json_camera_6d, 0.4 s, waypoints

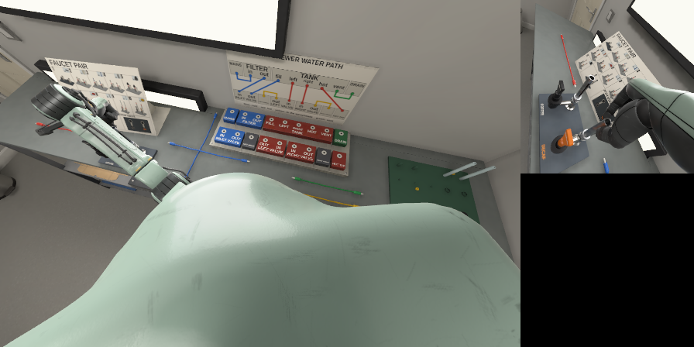R -572 -174 678, 1 38 93, -52 -79 33, 10, tips 22 36 149, 22 74 150, 8 54 84, -14 50 75. Base. Camera 1641, 0 -41 -91
{"arm": {"position": [-0.572, -0.174, 0.678], "rotation": [-0.856, 0.484, -0.184, -0.517, -0.790, 0.328], "gripper": 0.010, "thumb": [0.022, 0.036, 0.149], "index": [0.022, 0.074, 0.150], "middle": [0.008, 0.054, 0.084], "ring": [-0.014, 0.050, 0.075]}, "base": [0.000, 0.000, 0.000]}

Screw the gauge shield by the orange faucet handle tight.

{"arm": {"position": [-0.571, -0.174, 0.678], "rotation": [-0.856, 0.483, -0.184, -0.517, -0.790, 0.329], "gripper": 0.000, "thumb": [0.007, 0.045, 0.149], "index": [0.036, 0.066, 0.150], "middle": [0.008, 0.054, 0.084], "ring": [-0.014, 0.050, 0.075]}, "base": [0.000, 0.000, 0.000]}
